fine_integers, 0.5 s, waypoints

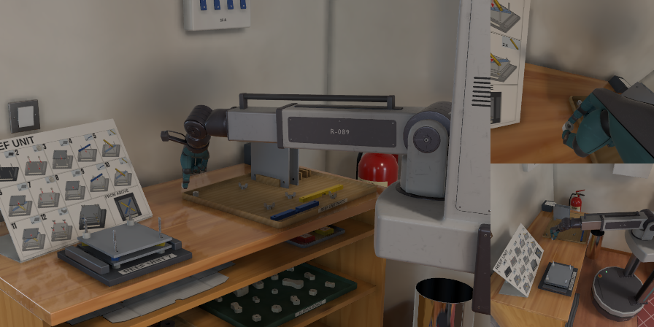R 744 -94 98, 14 6 -99, 51 -86 1, 0, tips 15 36 122, 16 63 122, 7 33 72, -8 29 66, -17 31 58. Base. Camera -214 1448 627, 43 -86 -25, -90 -45 -1
74428,-9363,9777,-29976,-8143,-2323,0,1528,3577,12164,1555,6347,12230,685,3291,7183,-785,2894,6556,-1681,3084,5786,0,0,0

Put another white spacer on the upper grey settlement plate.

72489,2602,11832,-27056,-14545,-2265,0,1639,4603,11815,1703,5234,11992,683,3289,7030,-812,2901,6300,-1642,3088,5758,-3,34,0
